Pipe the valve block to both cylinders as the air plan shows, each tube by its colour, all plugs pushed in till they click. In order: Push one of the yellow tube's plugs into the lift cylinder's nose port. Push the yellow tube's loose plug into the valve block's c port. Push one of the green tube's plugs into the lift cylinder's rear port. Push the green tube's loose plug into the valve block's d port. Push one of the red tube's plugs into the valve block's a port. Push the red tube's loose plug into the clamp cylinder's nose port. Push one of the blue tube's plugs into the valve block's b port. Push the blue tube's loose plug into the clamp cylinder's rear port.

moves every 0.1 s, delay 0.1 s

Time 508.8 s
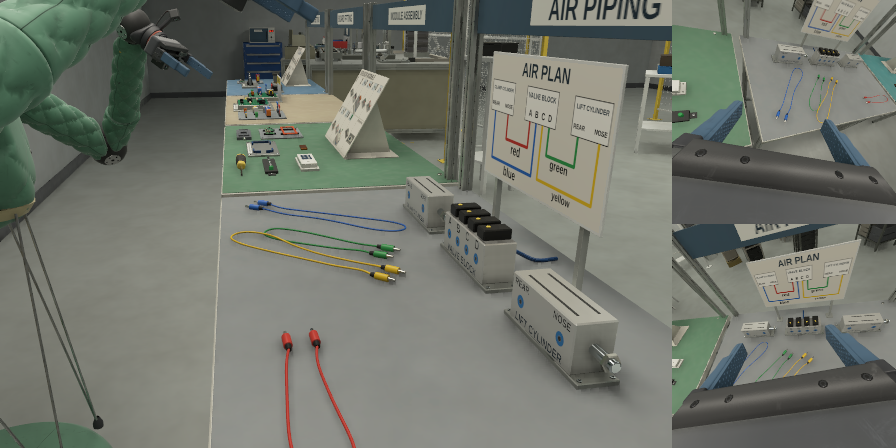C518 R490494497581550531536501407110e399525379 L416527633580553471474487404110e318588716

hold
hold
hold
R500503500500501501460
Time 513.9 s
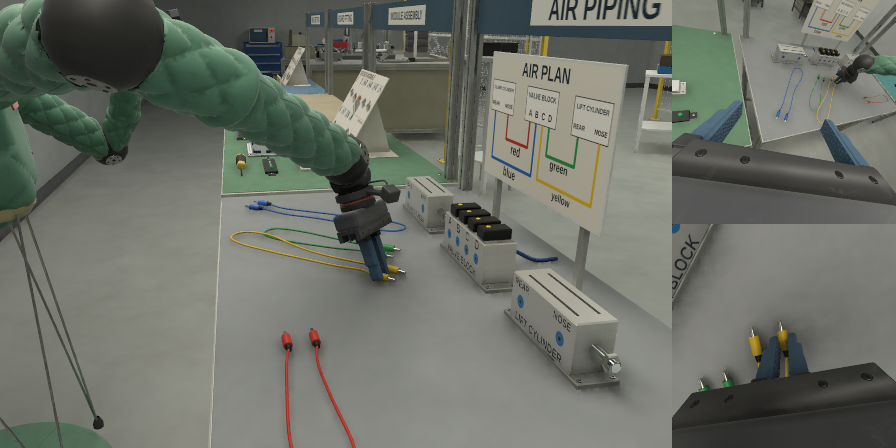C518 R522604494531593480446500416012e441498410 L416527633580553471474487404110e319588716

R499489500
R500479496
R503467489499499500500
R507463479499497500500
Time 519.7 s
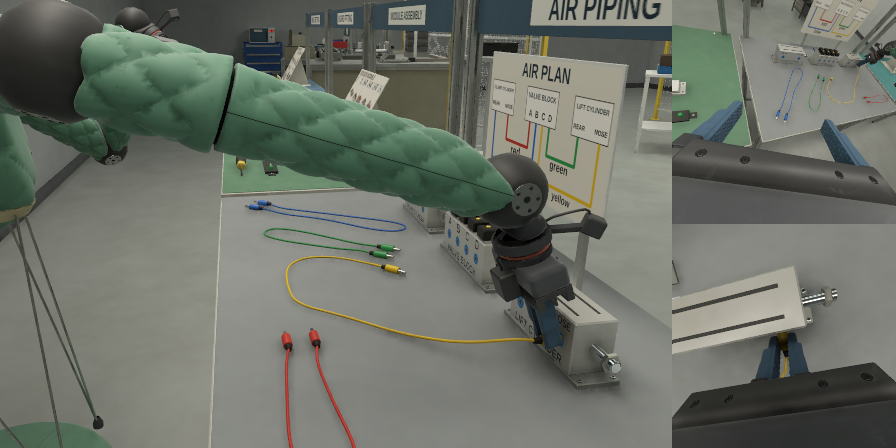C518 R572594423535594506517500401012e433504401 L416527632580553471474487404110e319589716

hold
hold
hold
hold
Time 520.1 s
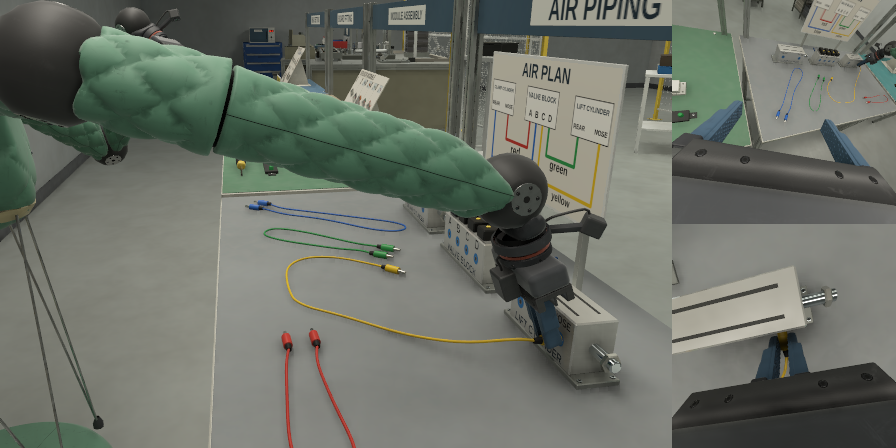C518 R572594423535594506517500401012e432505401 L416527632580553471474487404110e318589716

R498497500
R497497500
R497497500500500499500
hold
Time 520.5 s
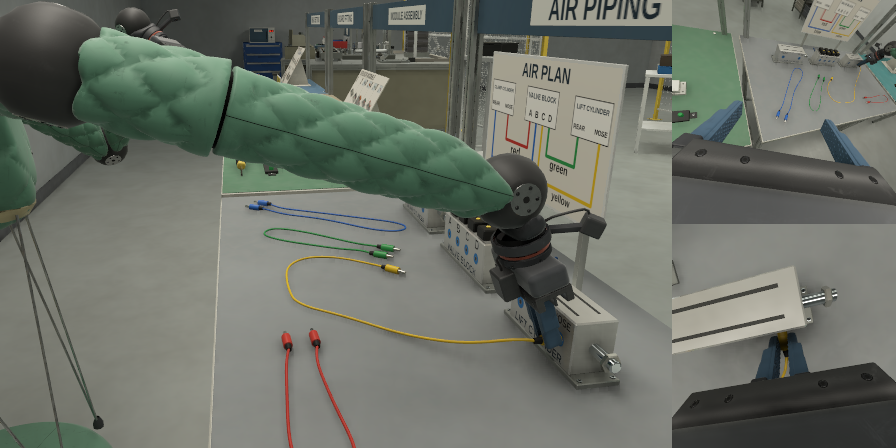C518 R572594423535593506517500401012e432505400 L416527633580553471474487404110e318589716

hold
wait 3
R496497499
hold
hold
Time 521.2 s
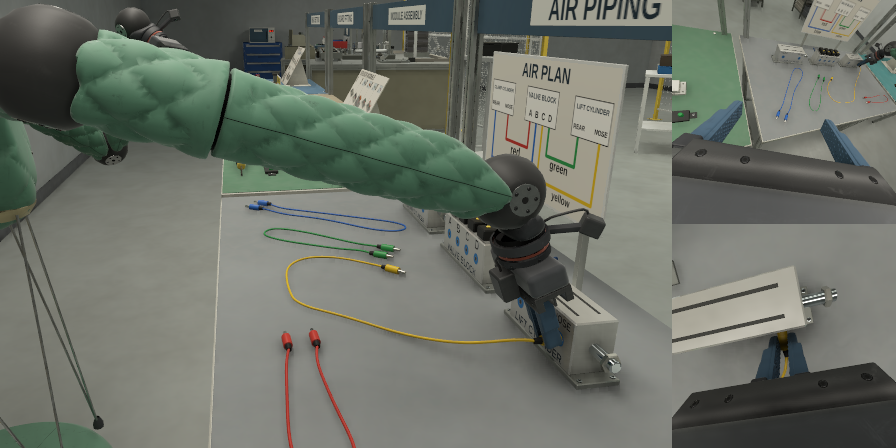C518 R572594423536593506517500402012e431506400 L416527633580553471474487404110e318589716

R497497501
hold
hold
hold
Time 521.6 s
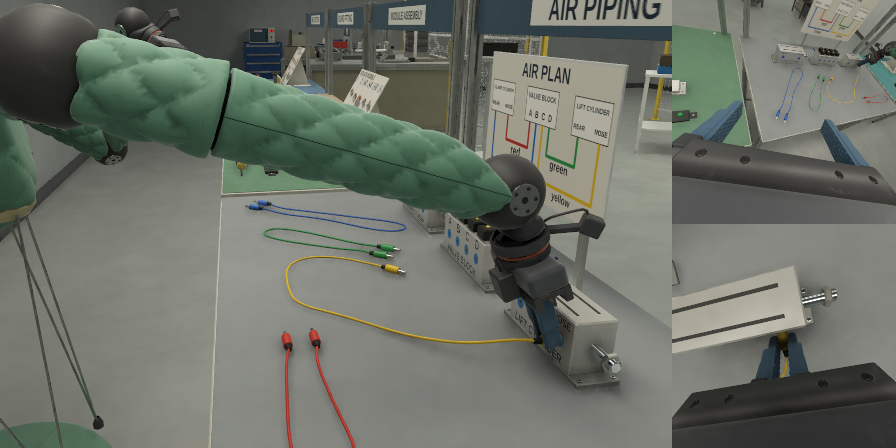C518 R572594423536593506517500401012e432505400 L416527632580553471474487404110e318588716

R497497500500500500516
hold
hold
hold
R497495500
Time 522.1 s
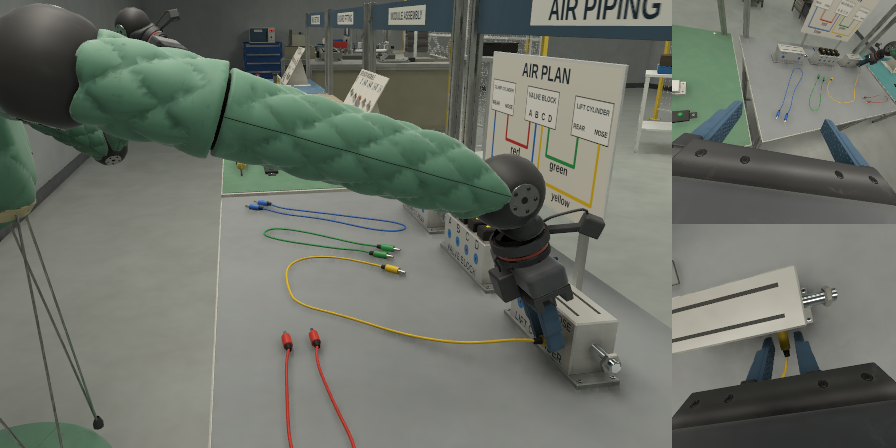C518 R572594423536593506517500401028e432505400 L416527633580553471474487404110e318589716

R497491499
R495484501
R489476505500501500500
R482472512500503500500
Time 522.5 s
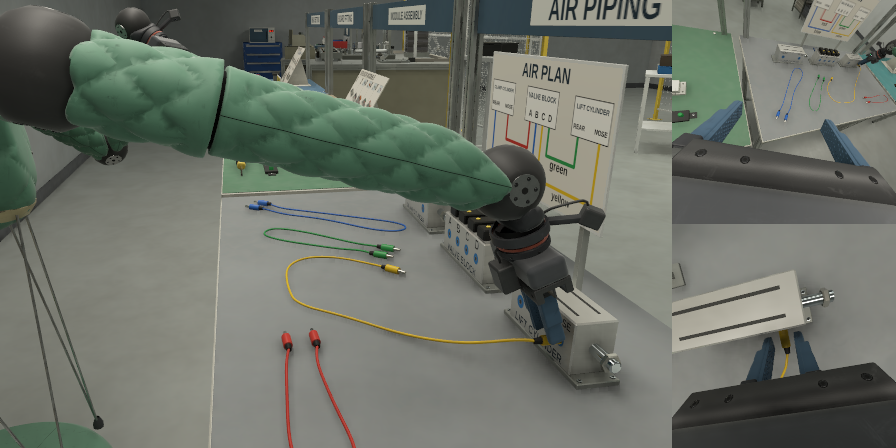C518 R571590423536593506517500401028e430506399 L416527633580553471474487404110e318589716

R475477521500505500500
R471484532500508500500
R468493542500511500500
R467497549500512500500
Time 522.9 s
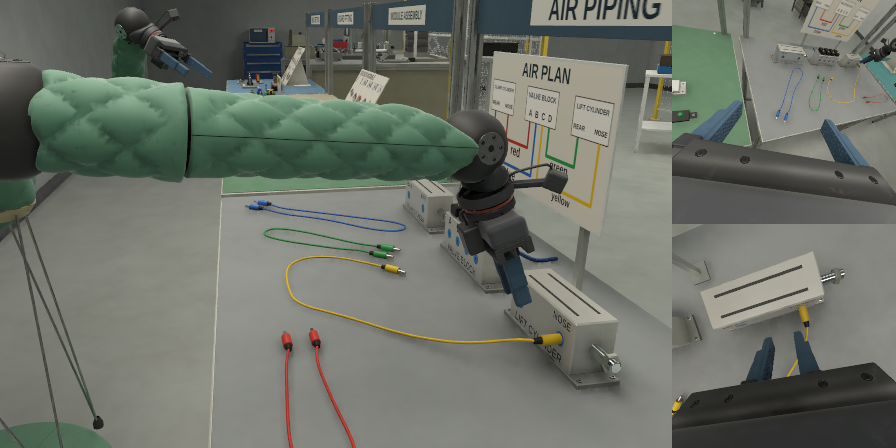C518 R562582434537593502508500400028e422516392 L416527632580553471474487404110e318589716

R468499552500513500500
R468499554500514501500
R469498554500514501500e517464511
R470497554500513500500
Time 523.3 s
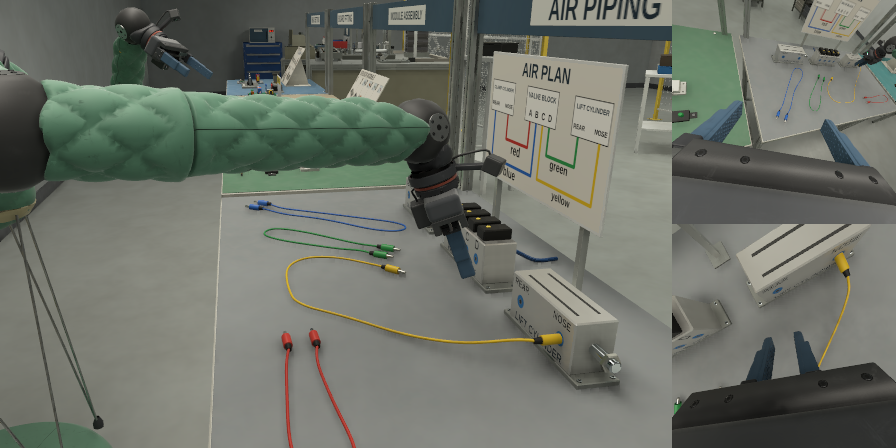C518 R549583456536593495488499401028e421519392 L416527633580553471474487404110e318589716

R471499553500513500500
R472498553501514501500
R471498555501514501500e531450532
R471500553501514500500
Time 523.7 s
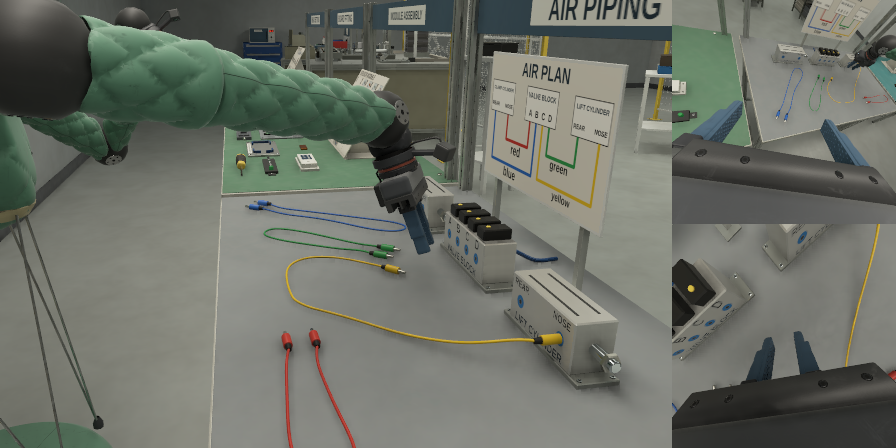C518 R537583479534593488468499405028e429503398 L416527633580553471474487404110e319589716

R472505550501513500500
R475509545501512500500
R479513536501510501500
R484515526501508501500
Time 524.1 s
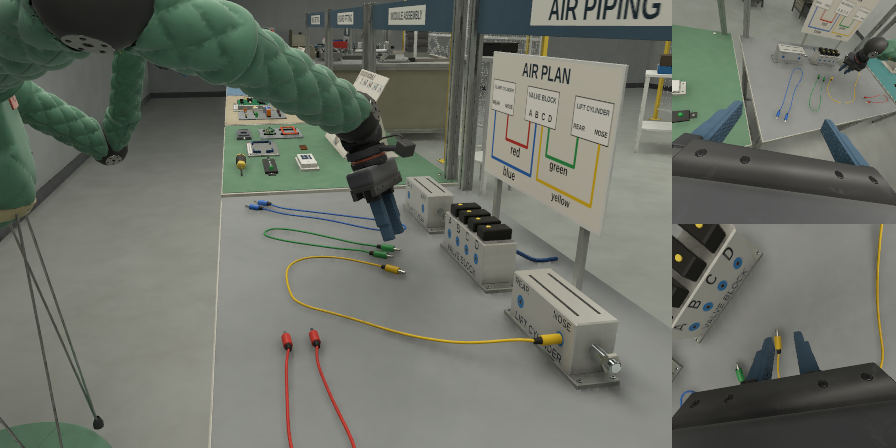C518 R527586499532593482451500413028e440488411 L416527633580553471474487404110e319588716

R490511515
R494505507500502500500
R497500502
hold
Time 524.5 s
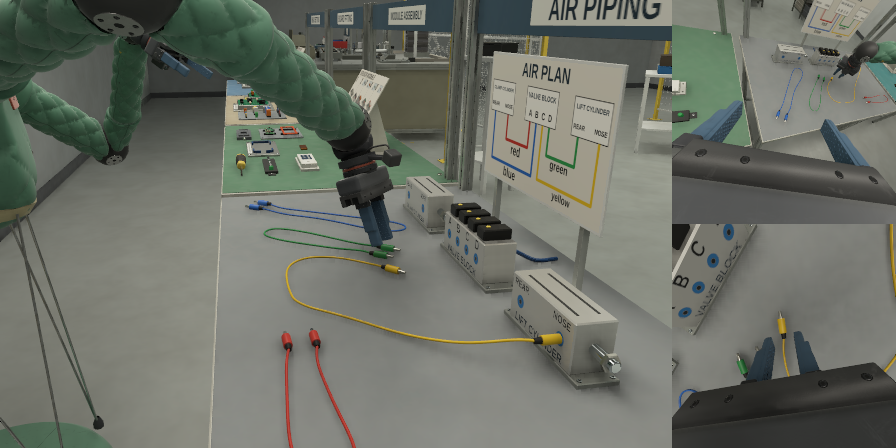C518 R523591505530593480445500416028e445484419 L416527632580553471474487404110e319588716

R499498500
hold
hold
hold
R500498500
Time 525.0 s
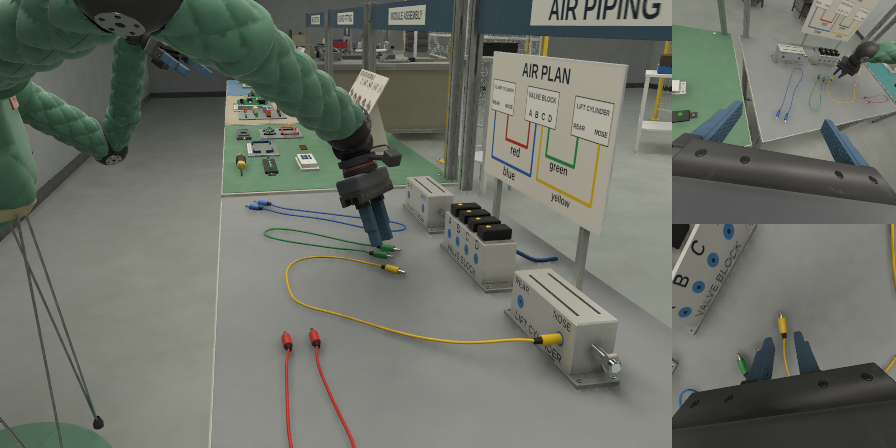C518 R524591505530593480446500416028e446484419 L416527633580553471474487404110e319588716

R501498500
hold
hold
hold
R500504500500501500500
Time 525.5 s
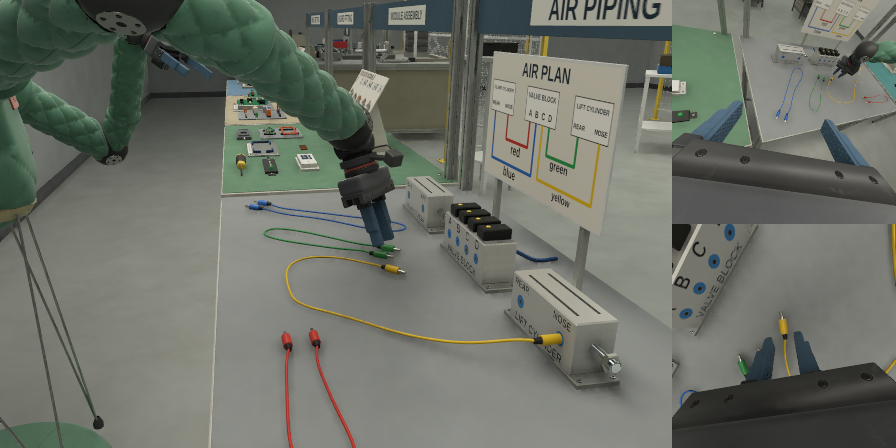C518 R524591505530593480445500416028e446483420 L416527633580553471474487404110e319588716

R502510498500502500500
R505516497500503500500
R507519497500503500500e513505515
R506519497
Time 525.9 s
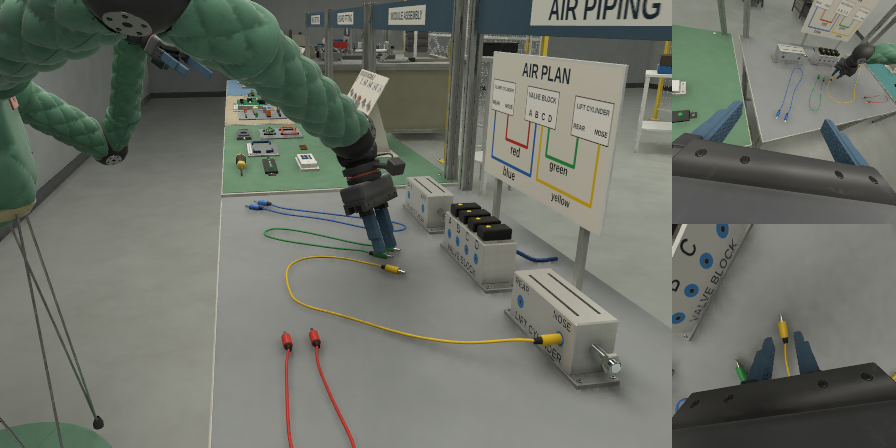C518 R526596504529593480443500418028e448484422 L416527633580553471474487404110e319588716

R505517496500501500500
R502510497
R500505498
R499500499500500499500
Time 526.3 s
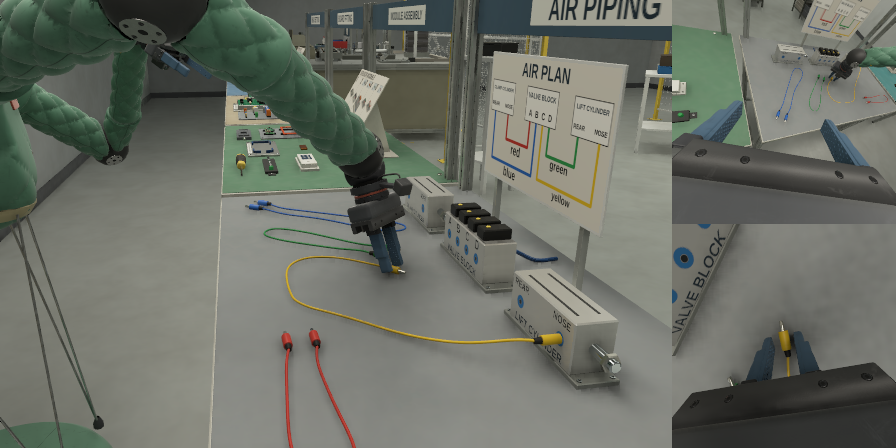C518 R528604503529594479442500419028e451486425 L416527633580553471474487404110e319588716

hold
R499498500
hold
R499498500500500500472
hold
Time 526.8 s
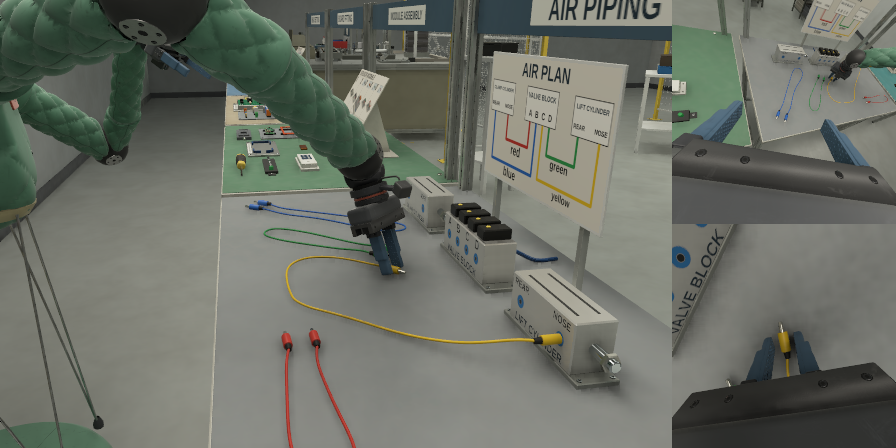C518 R529604503529593479442500419028e451486425 L416527633580553471474487404110e319588716

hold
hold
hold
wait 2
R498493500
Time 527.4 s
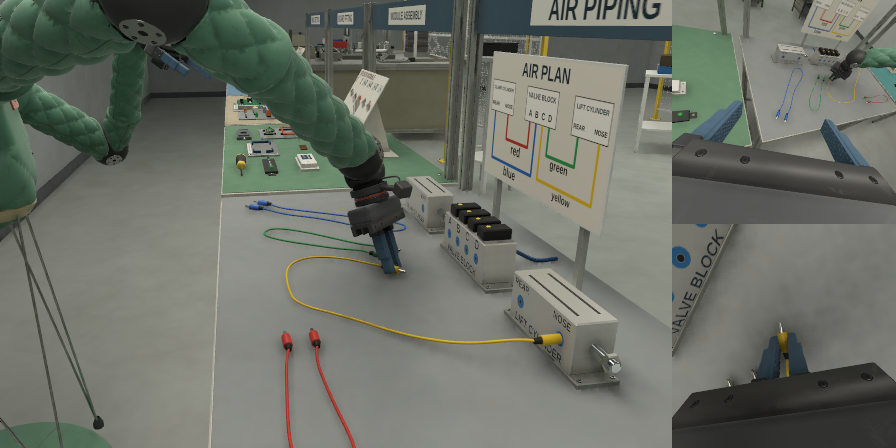C518 R529604503529593479442500419012e451486425 L416527633580553471474487404110e319588716

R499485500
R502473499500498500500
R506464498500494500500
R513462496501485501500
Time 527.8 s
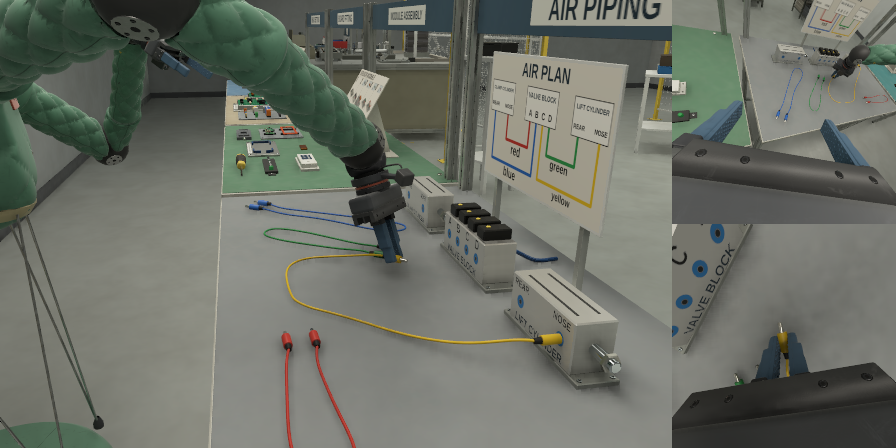C518 R529597502530593480444500417012e449485423 L416527633580553471474487404110e319588716

R518469493502477501500e490505486
R523486493502468501500e493511488
R525501495501462500500e498512494
R524512498500464498500e504511501
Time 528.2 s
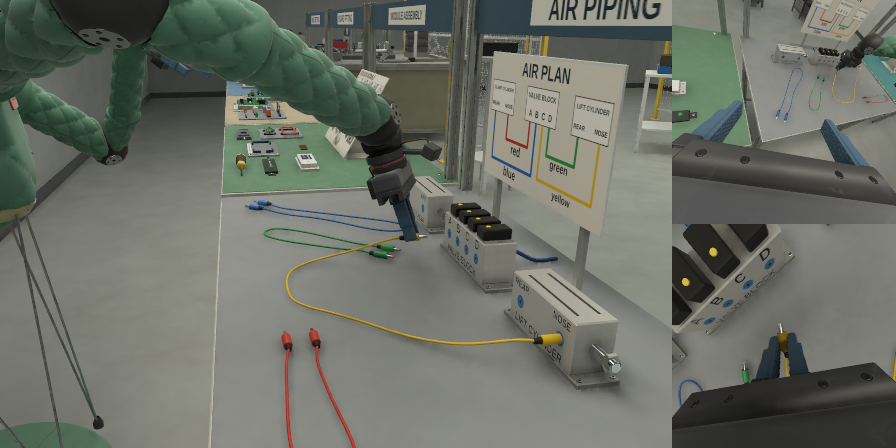C518 R538588500533594494478501402012e443487415 L416527632580553471474487404110e319588716

R519515501499471497500
R514512502499481498500
R510507503500490499500
R508502502500496499500
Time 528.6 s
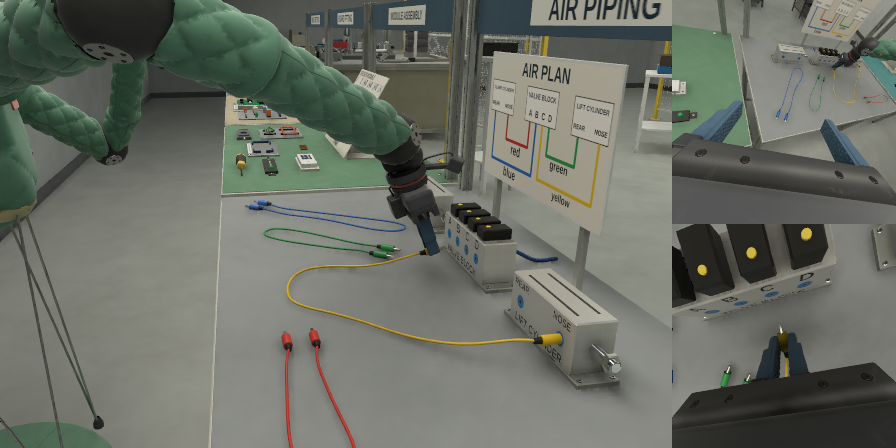C518 R546594500535594506515500401012e444490415 L416527633580553471474487404110e319588716

R506499502
R505498501
R504498501
hold
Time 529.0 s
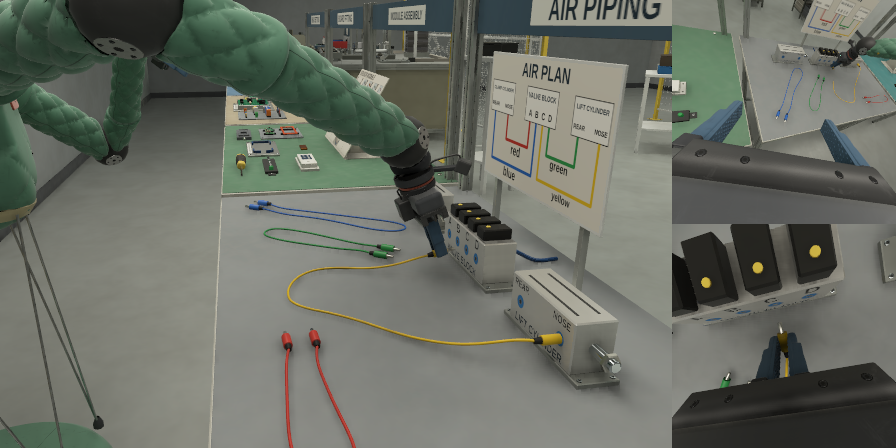C518 R550595501535593506517500401012e446489418 L416527633580553471474487404110e319588716

R500497500
hold
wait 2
R499498501
R501498501500500501500
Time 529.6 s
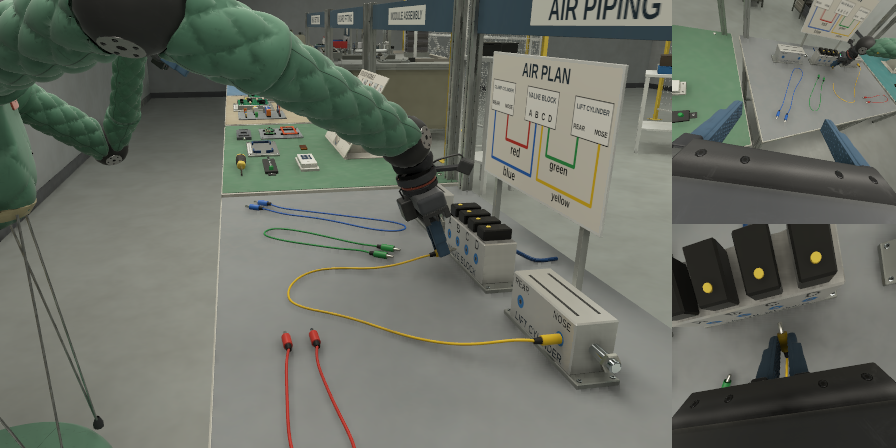C518 R550594501535593506517500401012e446489418 L416527633580553471474487404110e319588716

R503498501499500503500
R504497501499500504500
R503497501499500504500
R503498500499500504500
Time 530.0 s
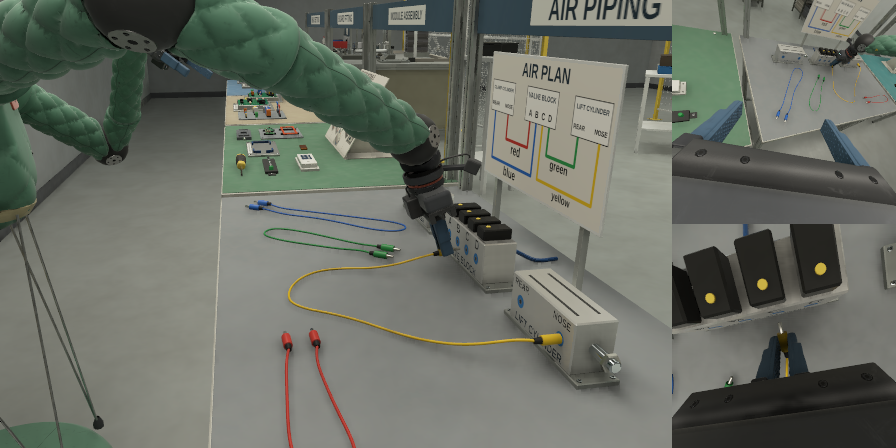C518 R552594501531595506517500401012e448488421 L416527633580553471474487404110e319588716

R503498500499500504500
R503497501499500504500
R503497501499500503500
R503497501
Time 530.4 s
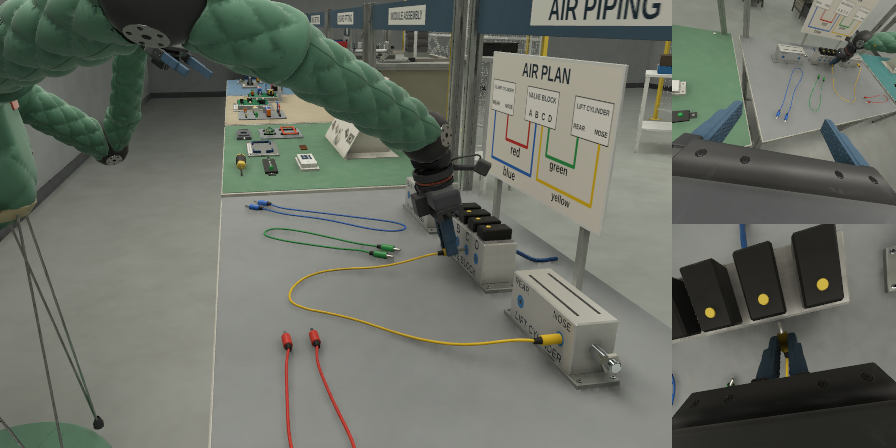C518 R554594502525597504517500401012e451487425 L416527633580553471474487404110e319588716

R503497501500500501500
R503497501
R504498501
R505497501
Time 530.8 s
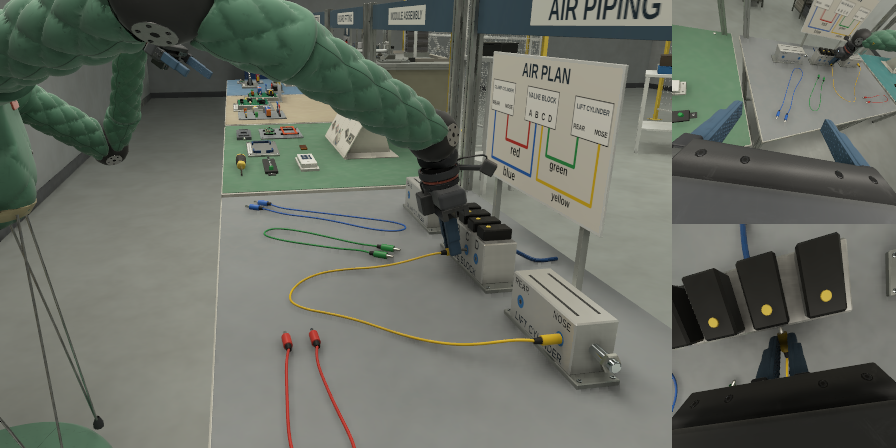C518 R556595502523597504517500401012e453486427 L416527632580553471474487404110e319588716

R505496501e508495514
R505497501e509492517
R505496501e509493517
R507497501500500498500e508497514
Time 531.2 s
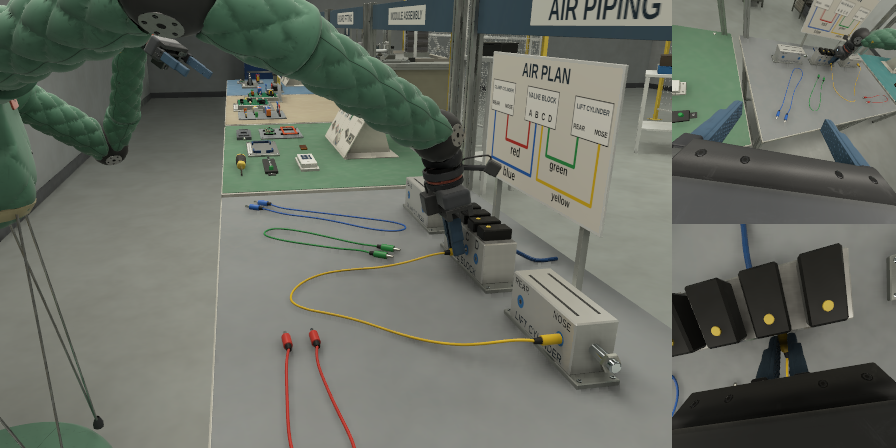C518 R557595502522597504517500401012e454484430 L416527633580553471474487404110e319588716

R508497501
R508497501
R509497501
R508497501
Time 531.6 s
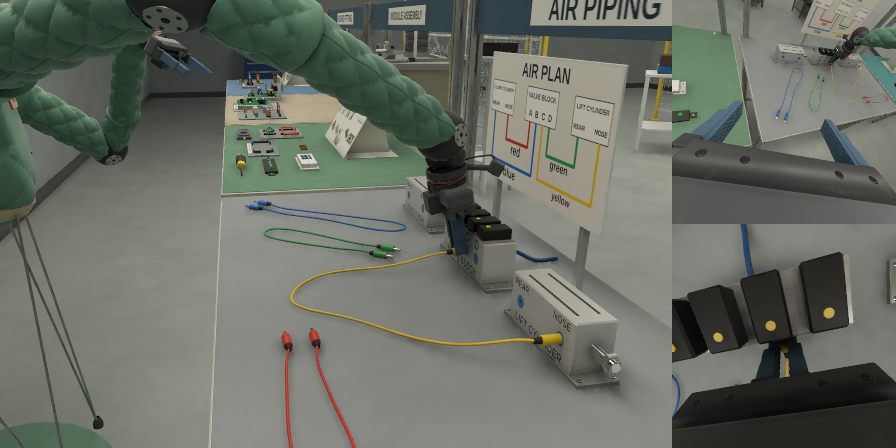C518 R558595502522598504517500402012e455483432 L416527632580553471474487404110e319588716

R499498500500500499500
R499498500500500498500
hold
hold
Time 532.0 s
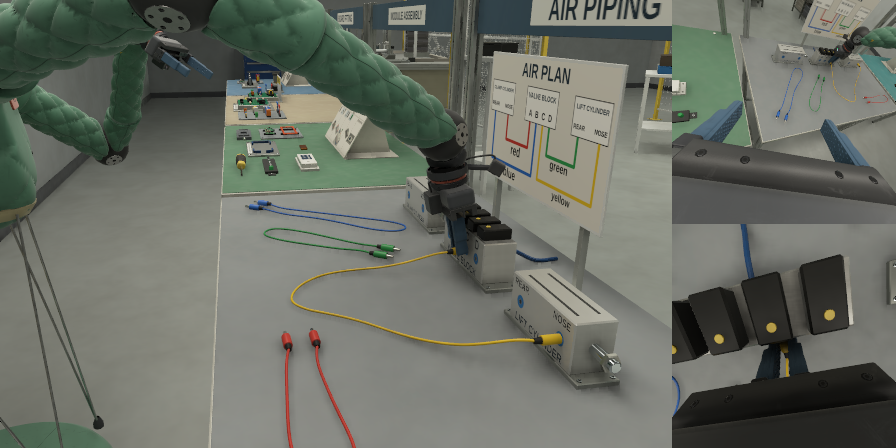C518 R559595502522598504517500401012e455483433 L417527633579553471474487404110e319588716

hold
hold
R499497501501500497500
R498497500
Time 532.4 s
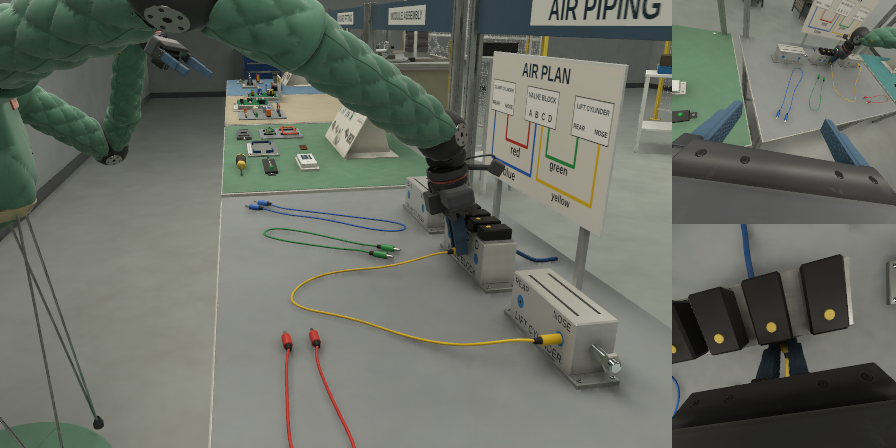C518 R559595502522597504517500402012e455483432 L416527633580553471474487404110e319588716

hold
hold
R498497500500500500516
hold
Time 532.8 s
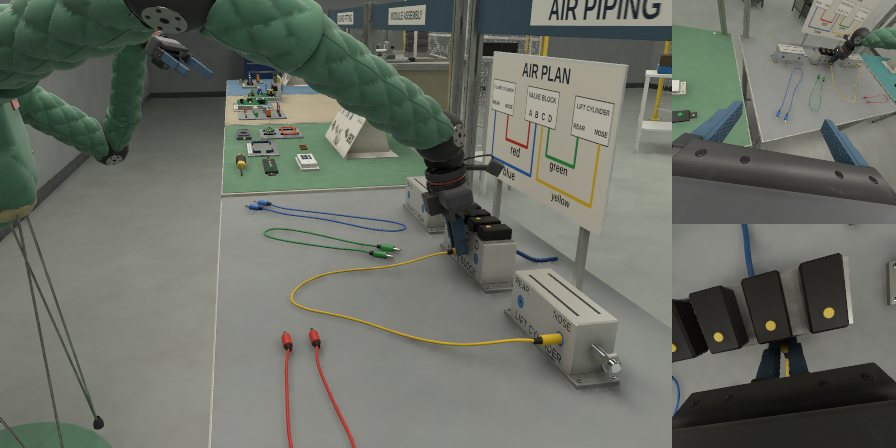C518 R559595502524597505517500402012e454483431 L416527633580553471474487404110e319588716

hold
hold
R499495500
R498491500
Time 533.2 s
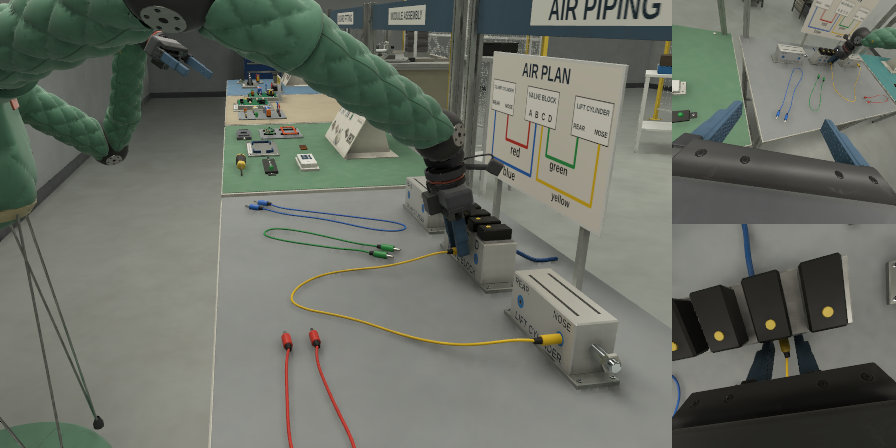C518 R558594502524597505517501402028e454483431 L416527633580553471474487404110e319588716

R494484501500501499500
R487475502500502499500
R477473506500505498500
R467478511500510497500e492489494
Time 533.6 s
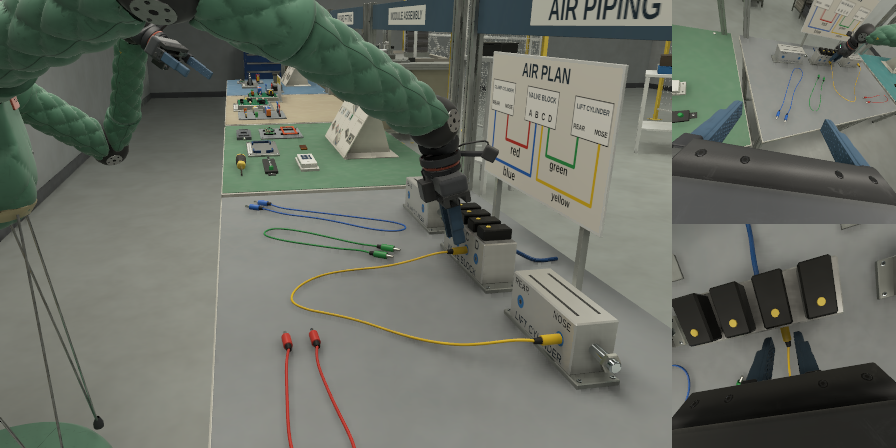C518 R555587503525597504515501401028e452481429 L416527633580553471474487404110e319588716

R459487518500515496500e495488499
R453494525501520496500e499484507
R452500529500523496500e506481519
R452505530499524496500e512481528
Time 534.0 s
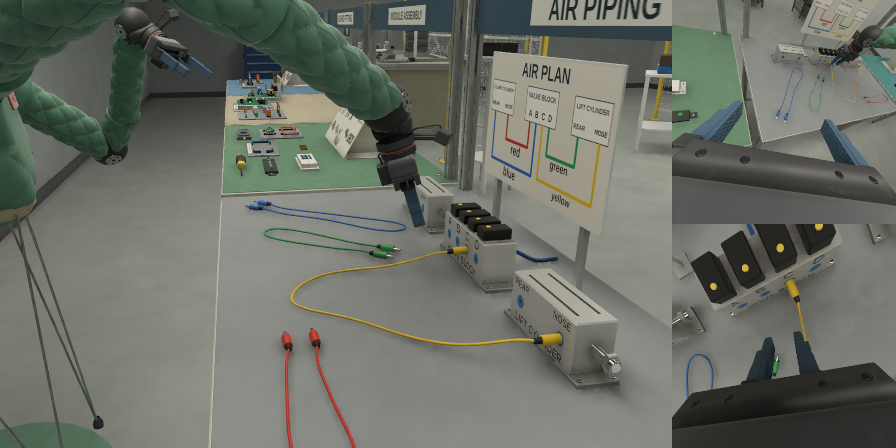C518 R538583512531595498491501400028e447475425 L416527633580553471474487404110e319588716

R458511526498522497500e516485533
R466515520498519498500
R476515513499513498500
R485510507499507499500
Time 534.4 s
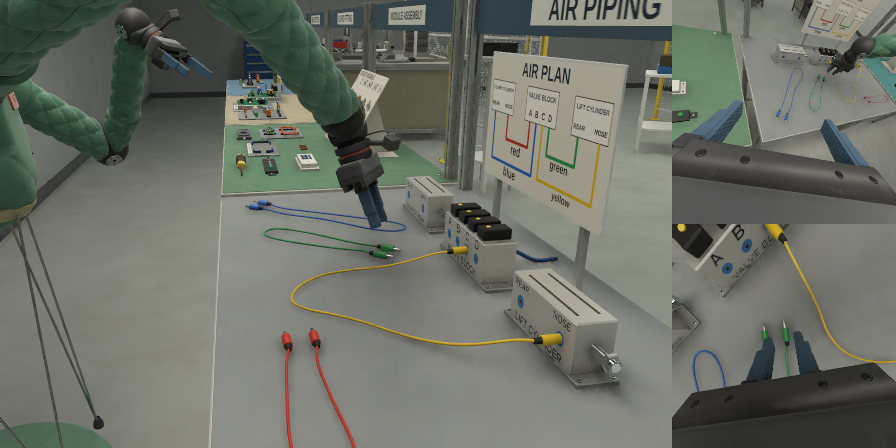C518 R522589522533593486461500408028e451468435 L416527633580553471474487404110e319588716

R492505502500504500500
hold
R498498500500500500500
hold
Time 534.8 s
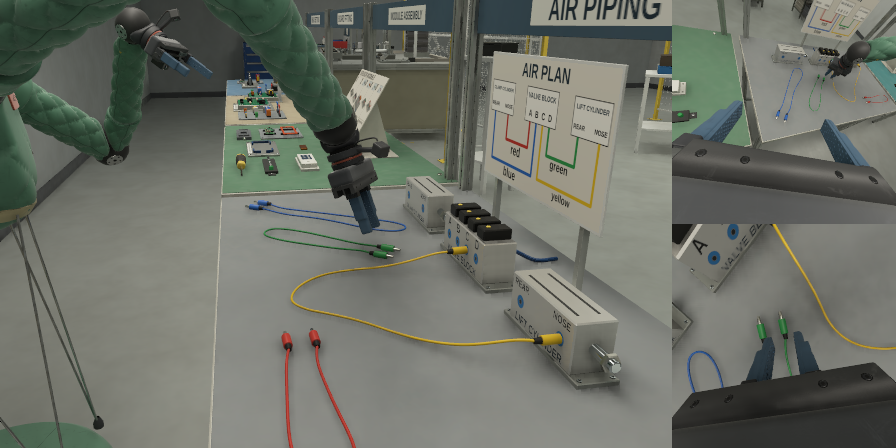C518 R519591523533593484457500410028e453468438 L416527632580553471474487404110e319588716

hold
R501503500
R502510499
R504516498
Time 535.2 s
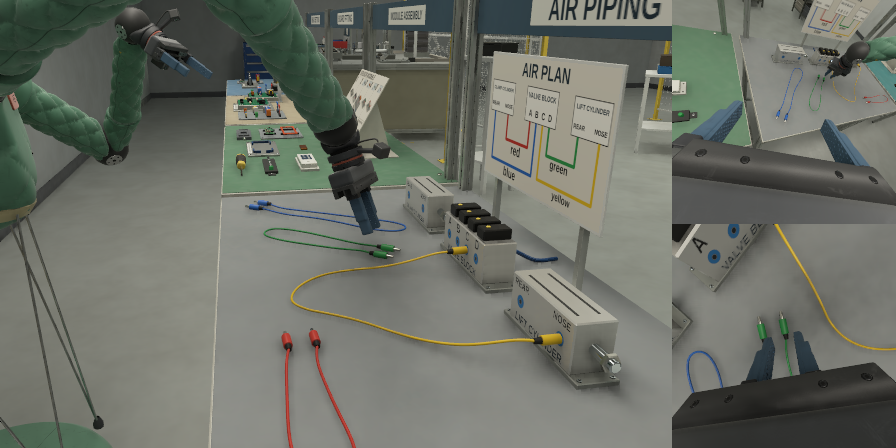C518 R520593523533593484457500410028e453468439 L416527633580553471474487404110e319588716

R506519497
R506520497
R505517498
R503510498
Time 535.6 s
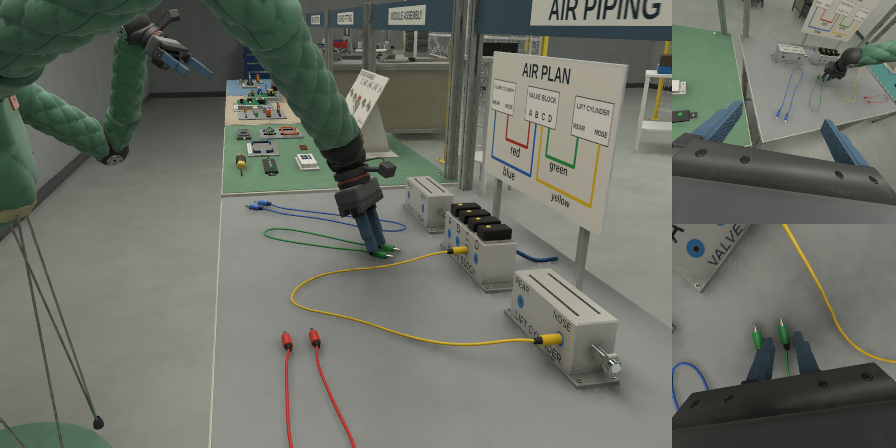C518 R523601522533593484457500410028e456471442 L416527633580553471474487404110e319588716

R501504499
R499501499
hold
hold
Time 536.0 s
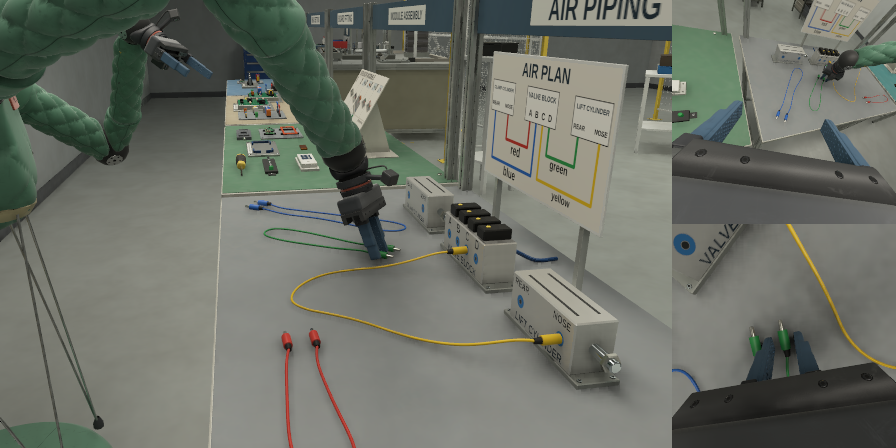C518 R524604521533593484457500410028e458473443 L416527633580553471474487404110e319588716

hold
R499498500500500501472
hold
hold
hold
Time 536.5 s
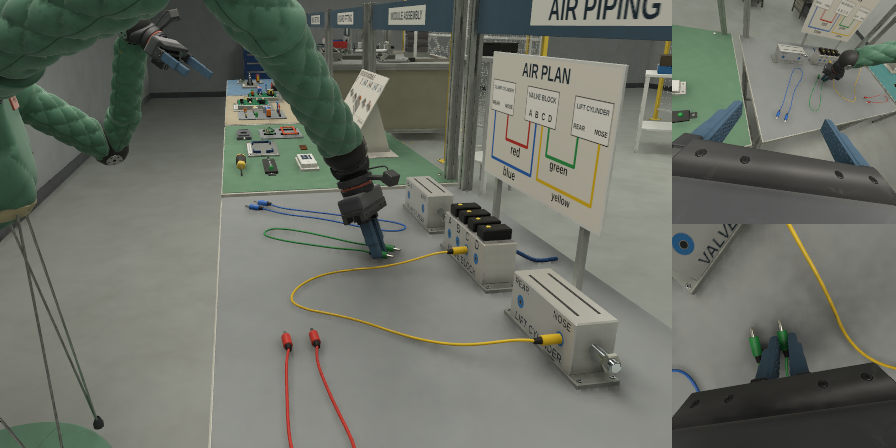C518 R524604521532593484457499410012e458473443 L416527633580553471474487404110e319588716

R498495500500500499500
R498489500
R500479497
R503467490499499500500
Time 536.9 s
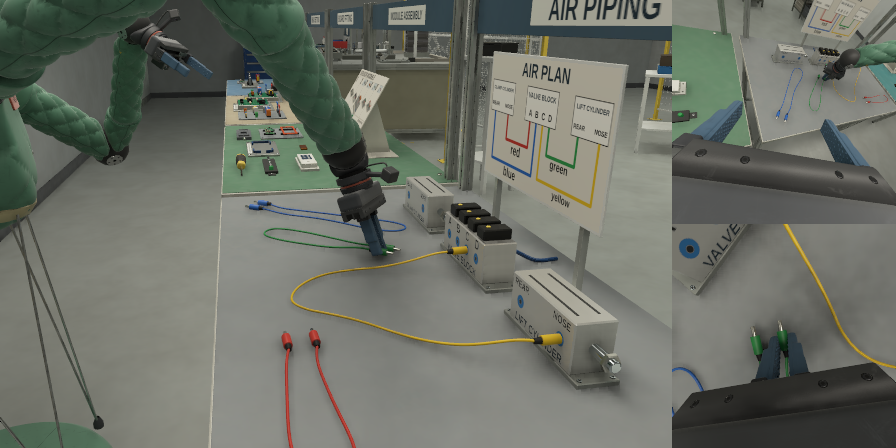C518 R524602521533593484457500410012e457472442 L416527633580553471474487404110e319588716

R506462479499497500500
R509465469500495500500
R511474458500492501500
R514484449500489501500
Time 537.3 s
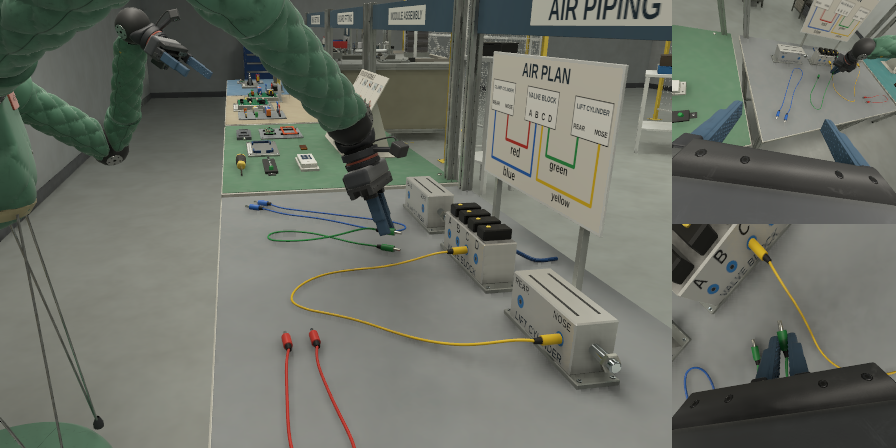C518 R527588511533593486463499407012e449470431 L416527633580553471474487404110e319588716

R514493445500488501500
R514497444500488500500e473536455
R512498448500488500500e475537461
R509498456500490500500
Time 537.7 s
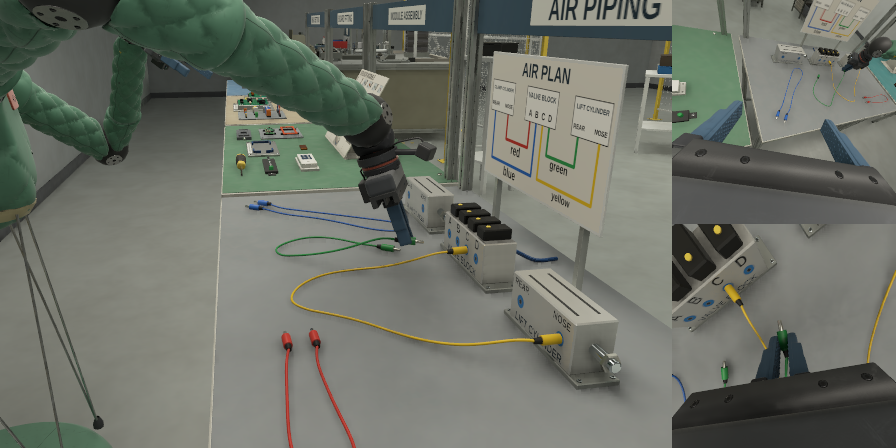C518 R533586488534594493480500402012e435482409 L416527632580553471474487404110e319588716

R508496460500491500500
R509497463499492499500e487516486
R511499462499491499500e493486498
R512497460500491499500e497467505
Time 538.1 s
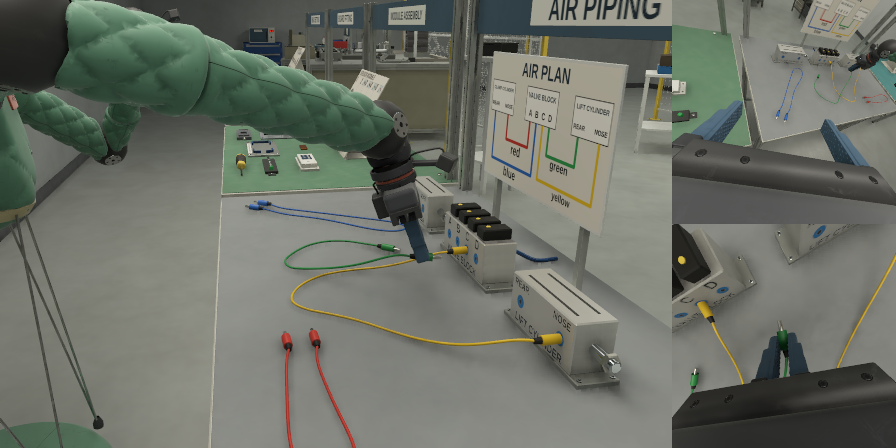C518 R538586471535594498494500400012e426496397 L416527632580553471474487404110e318589716

R515499459500490500500e497486501
R521505457500489499500e499514496
R522513464500490499500
R521514475500491499500
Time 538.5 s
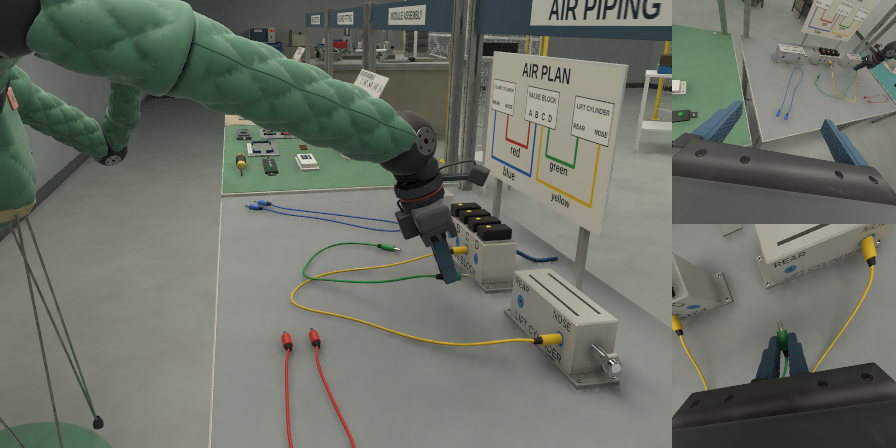C518 R547588454535593503509500400012e423489396 L416527633580553471474487404110e318589716

R518514485500494499500e511535501
R514509492500497499500e512517506
R510503498500498499500
R507500501
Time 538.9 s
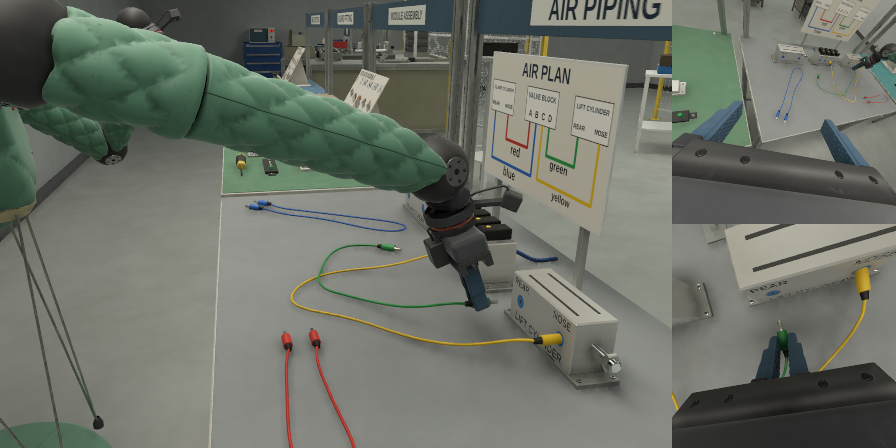C518 R555594448535593506516501401012e425500396 L417527632579553471474487404110e318588716

R505498501
R504497501
R502498501
R501497500
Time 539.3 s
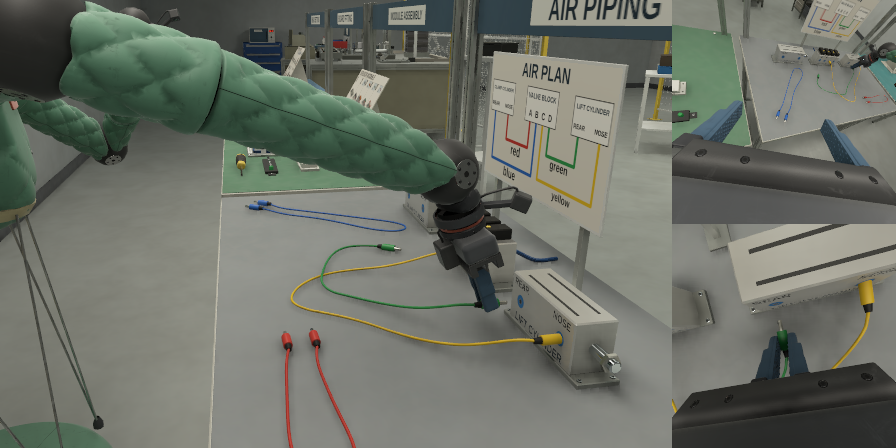C518 R559594448536593507517501401012e428499398 L416527633580553471474487404110e318588716

hold
hold
hold
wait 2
R496497499
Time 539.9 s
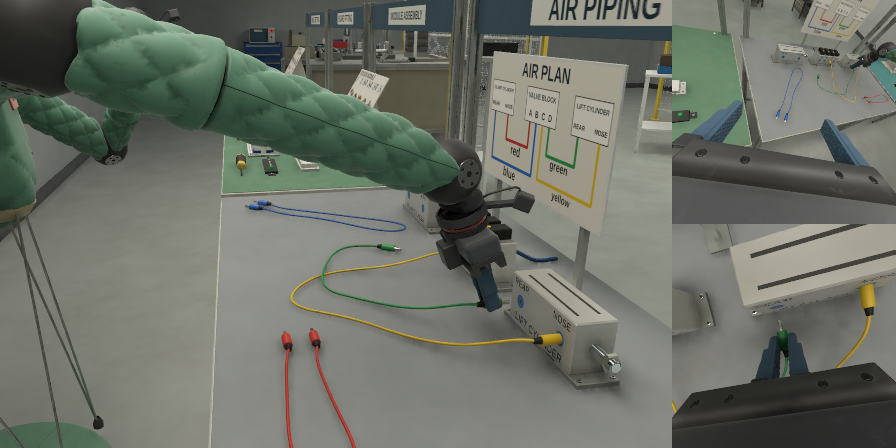C518 R559594449536593507517501402012e430498399 L416527633580553471474487404110e318588716

hold
R496496499
hold
hold
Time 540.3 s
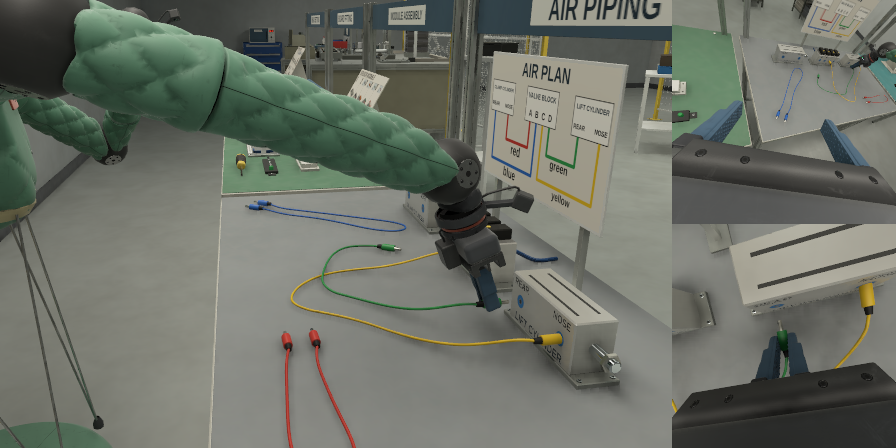C518 R559594449536593507517501402012e429498399 L416527633580553471474487404110e318588716

hold
R498497499
R500497500
R502497501
R503497501
R502498500
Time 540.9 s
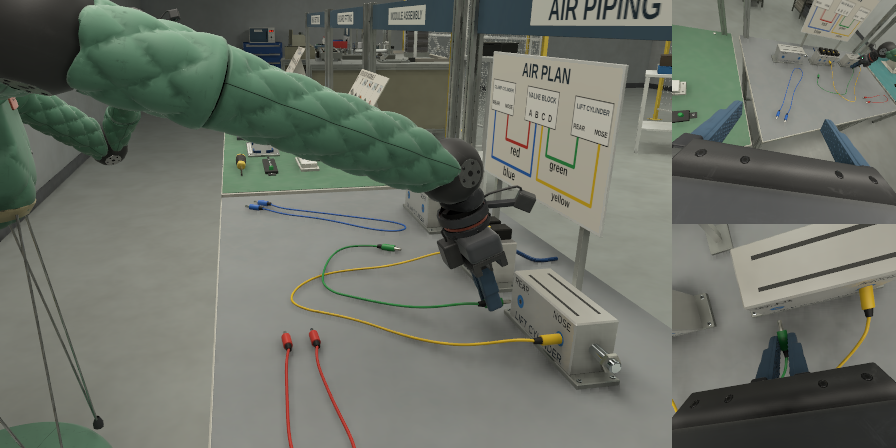C518 R560594449536593507517501401012e430497400 L416527632580553471474487404110e318588716

R502497500
R503496500
R503496501499500500500
R502498500
